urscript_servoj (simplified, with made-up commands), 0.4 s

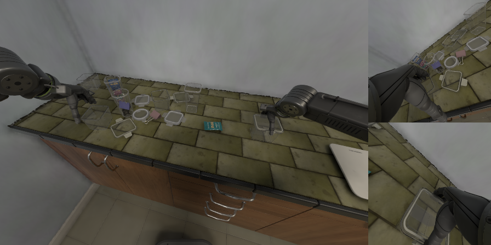R joints 96 69 -101 106 61 -67 62, 542 -347 68, -7 2 -100, 95 -30 -7, 81, tips -3 -22 95, 19 96 99, 3 96 101, -11 93 99, -25 101 75. L joints 131 77 -117 119 80 -70 43, 484 327 194, 0 0 -100, -100 0 0, 81, tips 13 10 103, 18 -89 104, 3 -90 105, -11 -90 102, -24 -88 86. Torso joints 722. Base. Head 0 45. Camera 134 0 485, 71 0 -71, 0 -100 0
right: servoj([1.6699, 1.1996, -1.7562, 1.8513, 1.0723, -1.1647, 1.0897])
right: rq_move(0)
right: set_thumb([-0.003, -0.022, 0.095])
right: set_index([0.019, 0.096, 0.099])
right: set_middle([0.003, 0.096, 0.101])
right: set_ring([-0.011, 0.093, 0.099])
right: set_little([-0.025, 0.101, 0.075])
left: servoj([2.2942, 1.3478, -2.0373, 2.0717, 1.3907, -1.2225, 0.7526])
left: rq_move(0)
left: set_thumb([0.013, 0.010, 0.103])
left: set_index([0.018, -0.089, 0.104])
left: set_middle([0.003, -0.090, 0.105])
left: set_ring([-0.011, -0.090, 0.102])
left: set_little([-0.024, -0.088, 0.086])
set_torso([0.722])
set_base([0.000, 0.000, 0.0000])
set_head([-0.0031, 0.7825])

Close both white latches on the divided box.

right: servoj([1.6813, 1.2035, -1.7479, 1.8571, 1.0782, -1.1768, 1.0839])
right: set_thumb([-0.004, -0.026, 0.092])
right: set_index([0.019, 0.099, 0.097])
right: set_middle([0.003, 0.100, 0.098])
right: set_ring([-0.011, 0.095, 0.098])
right: set_little([-0.026, 0.104, 0.071])
left: servoj([2.2948, 1.3484, -2.0370, 2.0726, 1.3907, -1.2231, 0.7527])
set_base([0.000, 0.000, -0.0002])
